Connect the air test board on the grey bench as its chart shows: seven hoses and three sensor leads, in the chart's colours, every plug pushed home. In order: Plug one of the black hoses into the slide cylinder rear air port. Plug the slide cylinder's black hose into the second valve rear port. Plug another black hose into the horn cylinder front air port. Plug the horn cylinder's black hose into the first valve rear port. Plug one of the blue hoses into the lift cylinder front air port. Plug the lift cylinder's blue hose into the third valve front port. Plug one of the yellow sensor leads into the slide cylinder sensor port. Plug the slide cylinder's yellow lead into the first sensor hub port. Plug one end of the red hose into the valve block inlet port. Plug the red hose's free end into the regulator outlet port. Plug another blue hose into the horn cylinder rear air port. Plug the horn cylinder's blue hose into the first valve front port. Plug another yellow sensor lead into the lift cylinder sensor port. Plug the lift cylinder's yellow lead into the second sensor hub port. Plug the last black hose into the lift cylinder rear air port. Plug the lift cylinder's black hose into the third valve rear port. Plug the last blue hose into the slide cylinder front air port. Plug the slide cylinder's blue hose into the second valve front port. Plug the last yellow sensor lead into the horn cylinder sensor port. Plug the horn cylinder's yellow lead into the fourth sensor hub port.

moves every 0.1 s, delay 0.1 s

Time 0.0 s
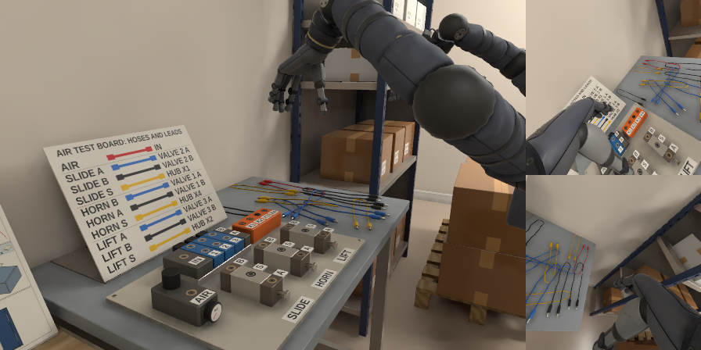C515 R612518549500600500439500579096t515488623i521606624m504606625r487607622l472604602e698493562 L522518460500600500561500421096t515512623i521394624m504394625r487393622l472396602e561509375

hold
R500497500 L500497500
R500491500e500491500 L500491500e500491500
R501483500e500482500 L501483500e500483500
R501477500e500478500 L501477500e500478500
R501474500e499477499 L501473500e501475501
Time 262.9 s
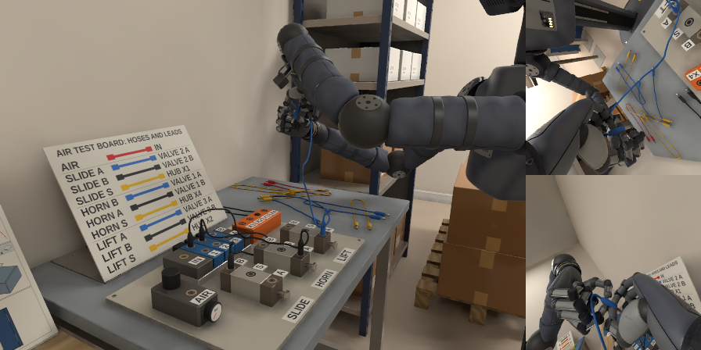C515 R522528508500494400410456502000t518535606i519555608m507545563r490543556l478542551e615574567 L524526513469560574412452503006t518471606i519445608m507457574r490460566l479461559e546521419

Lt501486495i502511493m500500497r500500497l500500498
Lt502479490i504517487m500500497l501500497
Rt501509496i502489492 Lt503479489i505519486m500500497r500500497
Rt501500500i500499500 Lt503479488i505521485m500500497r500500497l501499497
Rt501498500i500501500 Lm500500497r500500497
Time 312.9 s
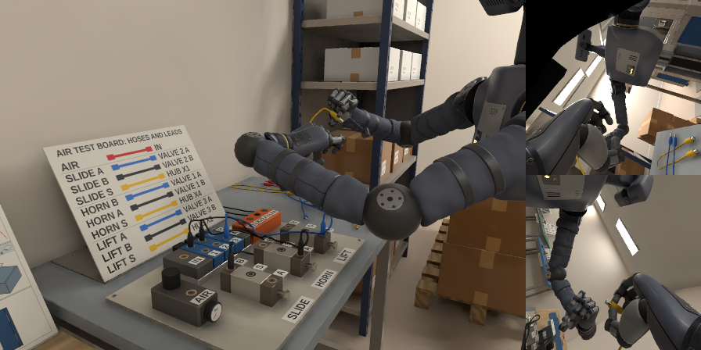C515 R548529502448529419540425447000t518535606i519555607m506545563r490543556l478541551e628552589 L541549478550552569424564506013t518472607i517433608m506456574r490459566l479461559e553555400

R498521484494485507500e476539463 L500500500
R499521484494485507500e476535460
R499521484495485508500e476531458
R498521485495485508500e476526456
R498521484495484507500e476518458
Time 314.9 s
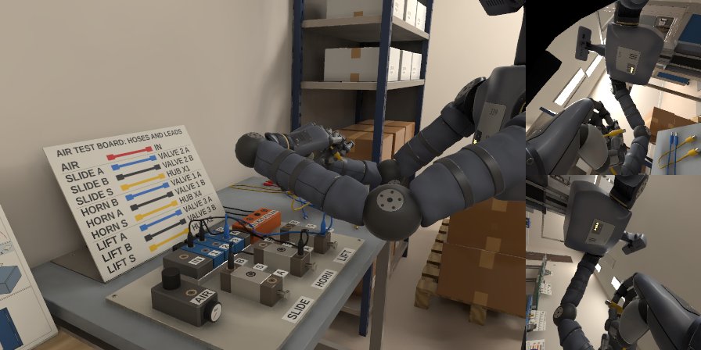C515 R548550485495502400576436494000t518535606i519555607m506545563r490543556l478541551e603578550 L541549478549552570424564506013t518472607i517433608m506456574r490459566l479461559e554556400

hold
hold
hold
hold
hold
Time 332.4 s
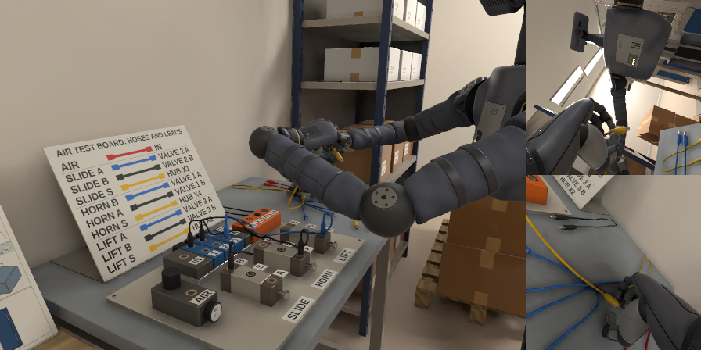C515 R537603562499600500401499515011t517529606i517567608m506543574r490541566l479539559e635548593 L547548490549553569423564505001t517465607i519444609m506455562r490457556l478458551e554557406

hold
Rt500501500
Rt500501500
Rt500502500
Rt500502500
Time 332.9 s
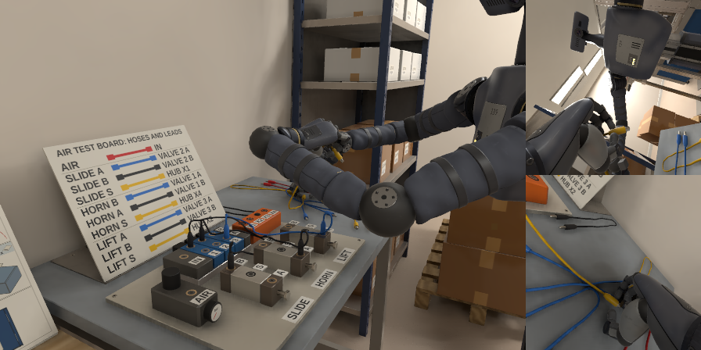C515 R538603562499600500401500515009t518532606i517568607m506544574r490541566l479539559e635548593 L547548490549553569423564505001t517465607i519444609m506455562r490457556l478458551e554557406

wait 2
Rt500501500
hold
Rt500499499i500498500
Rt500497500i500500501
Rt500501500i501496501
hold
Ri500496501
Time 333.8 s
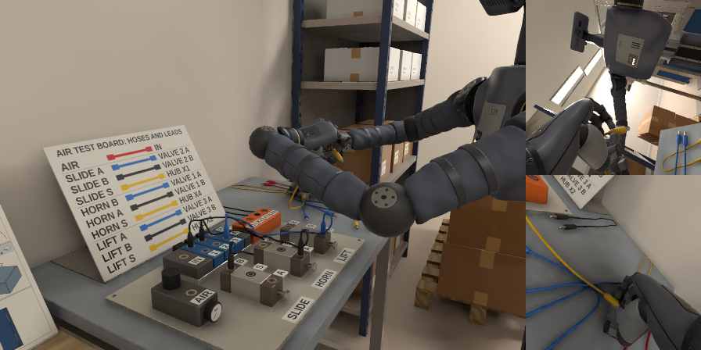C515 R537603562499600500401500515008t518532606i517568607m506543574r490541566l479539559e635548593 L547548490549553569423564505001t517465607i519444609m506455562r490457556l478458551e554557406

Ri500495500
Ri499500500
Rt500498500i500499500
Rt501506496i502491497m500500498r500500498l500500499
R501502500t500501500i501496501m500500501r500499500l501500500
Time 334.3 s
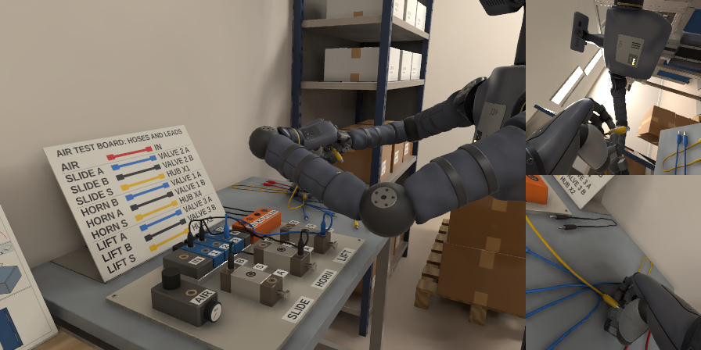C515 R537603562500600500401500515004t518535606i518565607m506543574r490541566l479539559e635548593 L547548490549553569423564505001t517465607i519444609m506455562r490457556l478458551e554557406

Rt499502501i500496501m500500501
Rt500501500i500498500m500500501
Rt501510494i501490495m500500497r500501498l500501498
Rt502517488i503483490r500500497l500500497
Rt503518488i504482489m500500497r500500497
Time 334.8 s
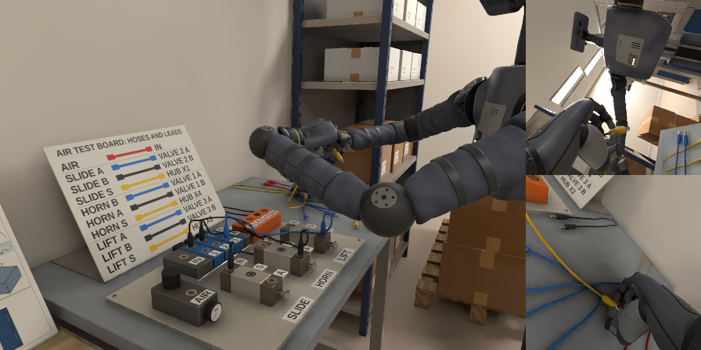C515 R538603561500600500401500515000t518537606i518560606m506543573r490540566l479539559e635548592 L547548490549553569423564505001t517465607i519444609m506455562r490457556l478458551e554557406

Rm500500497r500500497l500500498
Rt502518489i503482490m500500497r500500497l501501498
Rm500500497r500500497l501501498
Rt502518488m500500497r500500497l500501498
hold
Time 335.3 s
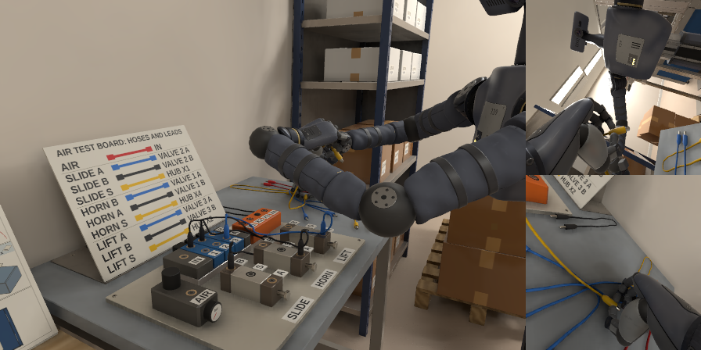C515 R538603561500600500401500515000t519538605i518559607m506543568r490540561l479540555e635548592 L547548490549553569423564505001t517465607i519444609m506455562r490457556l478458551e554557406

Rt502519488i504482489m500500497r500501497l500500498
R501499500
R502496500m500501497l500501498e500494502
R502493500
R501491500t502520487i504481488r499501499
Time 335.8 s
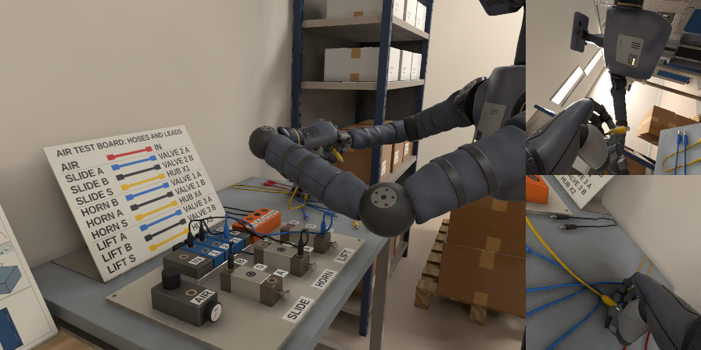C515 R538603561500600500401500515000t519538606i518559607m506544564r491541557l479540552e635547593 L547548490549553569423564505001t517465607i519444609m506455562r490457556l478458551e554557406

R501490500
R501491500
R501494500r500502499
hold
hold
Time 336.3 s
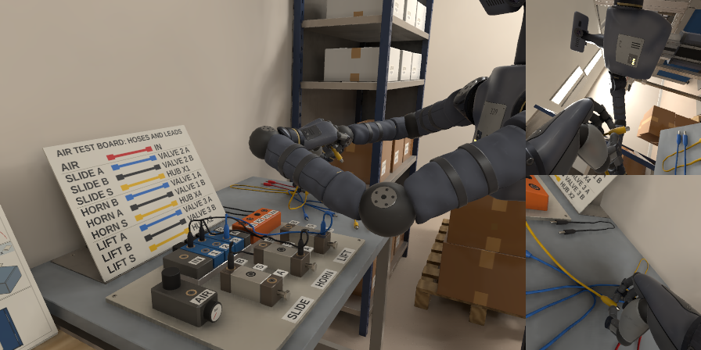C515 R539598562500600500401500515000t519538606i519559608m506545563r490542556l478541551e635545594 L547548490549553569423564505001t517465607i519444609m506455562r490457556l478458551e554557406

R500486500497499501500 L496500492499495501500
R500470500494497502500 L491501484497490503500
R500461496491496503500 L488502477496486504500
R499460490488495503500 L486502474496484505500
R495465482486495503500 L486502474495484505500e507499460
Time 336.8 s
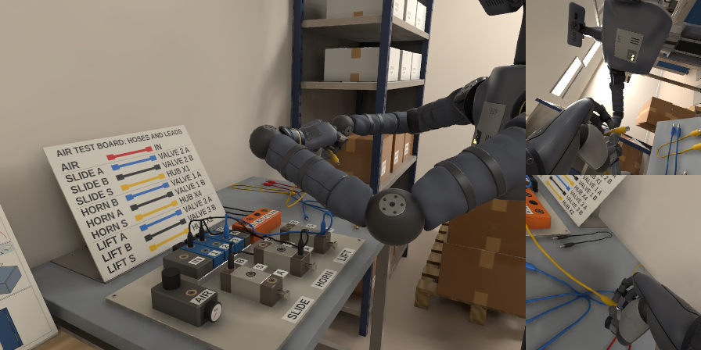C515 R538587561497600491401498512000t518538606i519559608m506545563r490543556l478541551e638541595 L543549484537558573421561493001t517465607i519444609m506455562r490457556l478458551e555558397

R493472474485494504500 L485502475495484505500e508496461
R491478469484494504500 L485503476496483505500
R491480466483494504500 L486503475496483505500
R491481465483493505500 L486502475495484505500
R491481465484494505500 L486502475495484505500
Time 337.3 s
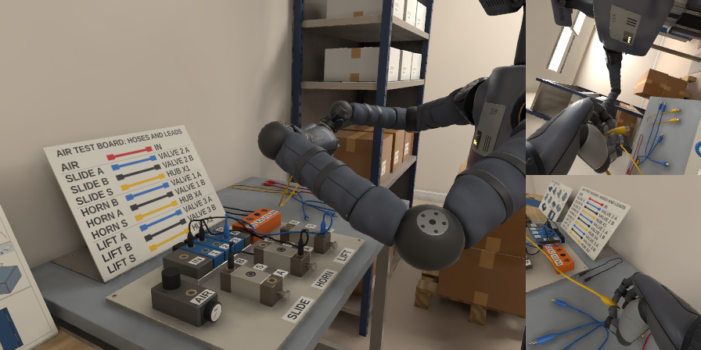C515 R534572545493593463400493502000t518538606i519559608m506545563r490543556l478541551e635541595 L534551471507567574423551462001t517465607i519444609m506455562r490457556l478458551e560557376

R491482465484494504500 L486503476495483505500
R491482465483493504500 L485503476496483505500
R490482465483494505500e485512492 L485503476496484505500e516490471
R490482465484494505500 L485503476495484505500
R491482465484494505500 L486503476495483505500
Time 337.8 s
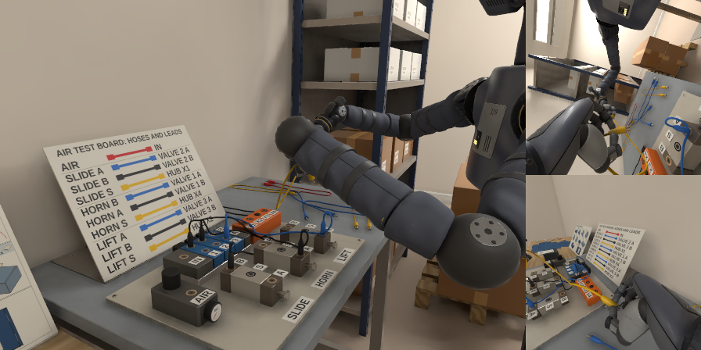C515 R529561524492576435402483493000t518538606i519559608m506545563r490543556l478541551e628547591 L524553457478572566435539435001t517465607i519444609m506455562r490457556l478458551e568553360

R491482464483494504500 L486503476495483505500
R490482464483494504500 L485502476495484506500
R490483464484493505500 L485503477495484506500
R490483464484494505500 L485504477496483505500
R490482464484494504500 L485503477496483505500
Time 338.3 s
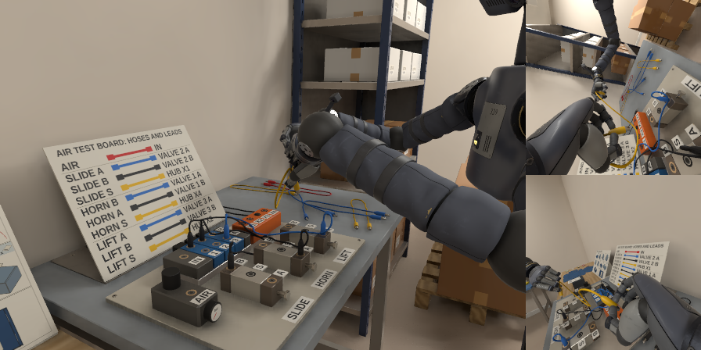C515 R523550504496552414405471488000t518538606i519559608m506545563r490543556l478541551e617558582 L515555443452574547456526414001t517465607i519444609m506455562r490457556l478458551e577548347

R490482464483494504500 L485503477495483505500
R490483464483494505500 L485504477495483505500
R490484463484494505500 L485504478495484505500t501489494i502511493
R490482463484494504500 L485503478495484505500
R490482463484494504500 L484503477495483505500
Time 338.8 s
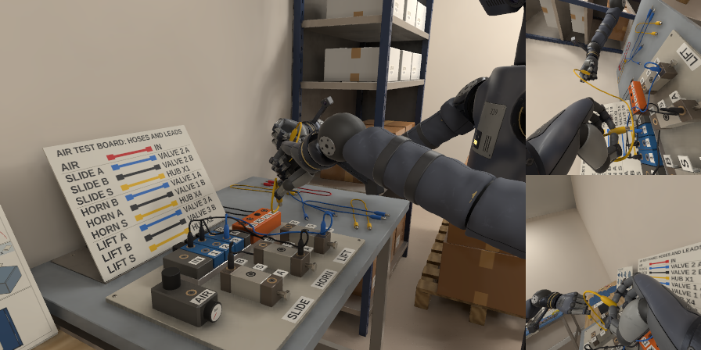C515 R518539483503523403410459487000t518538606i519559608m506545563r490543556l478541551e604570563 L506557429434572522484515402001t517465606i518444609m506455562r490457556l478458551e584542340

R490484464484494504500e482514453 L484504477495483505500
R491486469486495504500 L484505478495484506500t502488494i503512493
R494489476489496503500 L485508479495484505500t502487493i503513492
R497494487494498501500 L487519482496486504500t502486492i503514491
R499498496498500500500 L490528487497490504500t502484491i503516490
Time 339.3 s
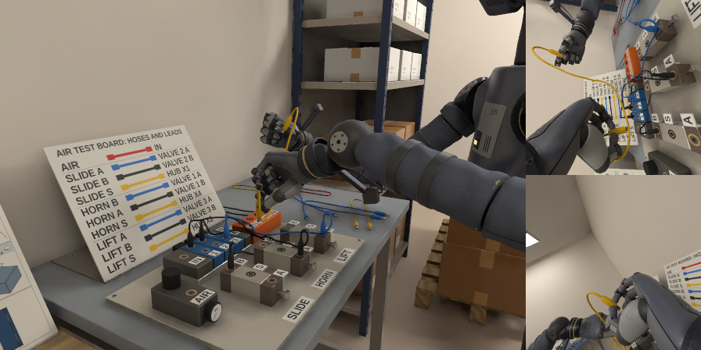C515 R513530465514497401414450490000t518538606i519559608m506545563r490543556l478541551e595577539 L496559416425566493514506401001t517465607i518444609m506455562r490457556l478458551e587541338

L495533493498494503500t503482489i504518488
L498533497499497501500t502486492i503514491m500499500r499500499l500499499
L500531499t502489494i502511493
L500527500
L500516500
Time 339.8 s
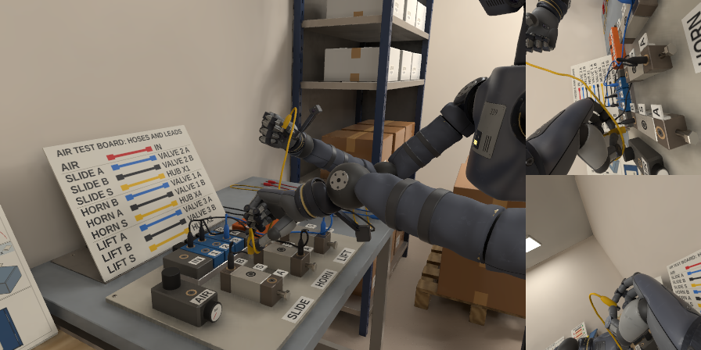C515 R513529464514495401414449491000t518538606i519559608m506545563r490543556l478541551e595577538 L493576411424563483525504403001t517465607i518444609m506455562r490457555l478458550e589547339

hold
hold
hold
L501501500499500502500
L501503500499500503500
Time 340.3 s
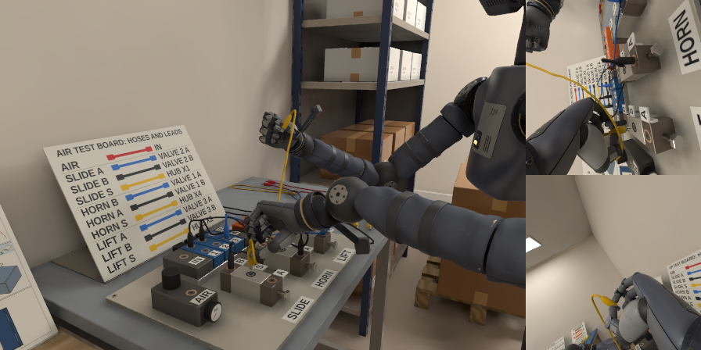C515 R513529464514495401414449491000t518538606i519559608m506545563r490543556l478541551e595577538 L493580411424562483525504403001t517465607i519444609m506454562r489457555l478457550e590549339

L501504500499500503500
L501504500499500503500
L501506500
L500507500
L500505499
